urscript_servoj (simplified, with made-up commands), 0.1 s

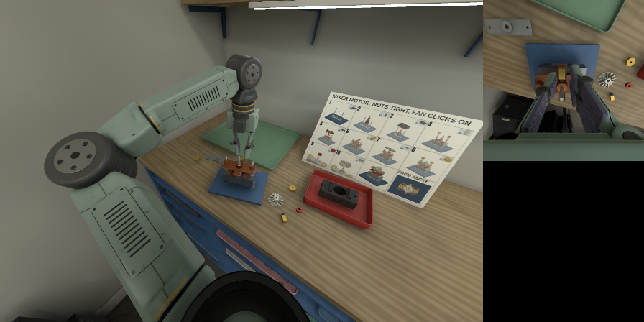R joints -58 108 71 103 68 104 -38, 678 23 1003, 0 0 -100, -23 -97 0, 21. Torso joints 613. Base. Head 3 42. Camera 240 5 1349, 74 4 -67, 5 -100 0
servoj([-1.0136, 1.8789, 1.2374, 1.8012, 1.1845, 1.8093, -0.6559])
rq_move(210)
set_torso([0.613])
set_base([0.000, 0.000, 0.0000])
set_head([0.0522, 0.7325])

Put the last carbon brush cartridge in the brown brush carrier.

servoj([-1.0139, 1.9321, 1.1864, 1.8179, 1.1122, 1.8292, -0.7545])
